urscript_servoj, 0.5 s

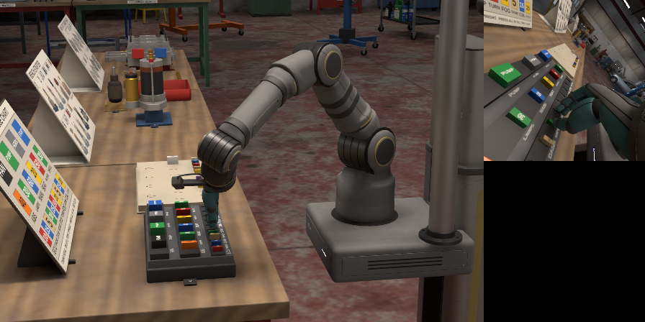R joints -33 32 9 87 -33 94 143, 419 166 53, 1 -8 -100, -7 -99 8, 13, tips 12 27 105, 19 52 106, 6 53 105. Torso joints 444. Base. Camera 534 1672 628, -11 -95 -29, -99 12 -1
servoj([-0.5692, 0.5504, 0.1493, 1.5211, -0.5725, 1.6322, 2.4986])
rq_move(213)
set_thumb([0.012, 0.027, 0.105])
set_index([0.019, 0.052, 0.106])
set_middle([0.006, 0.053, 0.105])
set_torso([0.444])
set_base([0.000, 0.000, 0.0000])

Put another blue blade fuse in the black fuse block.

servoj([-0.3985, 0.3066, 0.0552, 1.8557, -0.6502, 1.4214, 2.3238])
rq_move(209)
set_thumb([0.013, 0.025, 0.105])
set_index([0.019, 0.053, 0.106])
set_middle([0.006, 0.054, 0.105])
set_base([0.000, 0.000, -0.0005])
